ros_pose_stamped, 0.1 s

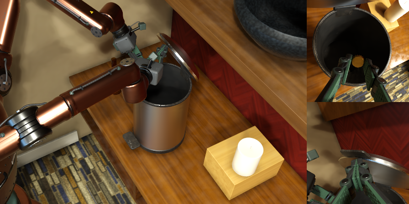R 632 532 556, 16 97 -17, 99 -16 0, 0. L 557 553 413, 53 -8 -84, 16 -97 19, 30. Camera 836 -569 1582, -13 63 -76, 97 24 3
right_pose: {position: {x: 0.6317, y: 0.5322, z: 0.5561}, orientation: {x: -0.581, y: -0.498, z: -0.490, w: 0.417}}
right_gripper: {position: 0.0000}
left_pose: {position: {x: 0.5575, y: 0.5527, z: 0.4132}, orientation: {x: 0.954, y: 0.104, z: 0.270, w: 0.070}}
left_gripper: {position: 0.0300}

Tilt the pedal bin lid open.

right_pose: {position: {x: 0.6319, y: 0.5322, z: 0.5556}, orientation: {x: -0.582, y: -0.497, z: -0.490, w: 0.417}}
right_gripper: {position: 0.0001}
left_pose: {position: {x: 0.5623, y: 0.5496, z: 0.4115}, orientation: {x: 0.952, y: 0.103, z: 0.278, w: 0.072}}
left_gripper: {position: 0.0118}
